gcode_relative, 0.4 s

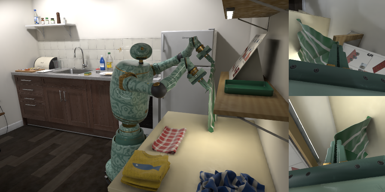R 639 -155 1070, 69 0 -72, -72 0 -69, 4. L 645 144 1199, 70 0 -72, 72 0 70, 2. Base. Camera 725 -1521 1392, -34 90 -27, 94 35 -2

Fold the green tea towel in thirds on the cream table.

T1 G91 G1 X-49.4 Y-0.2 Z-24.1 A-0.2 B5.7 C0.2 S0.4
T2 G91 G1 X-48.0 Y0.1 Z-23.8 A0.0 B5.9 C0.3 S0.0
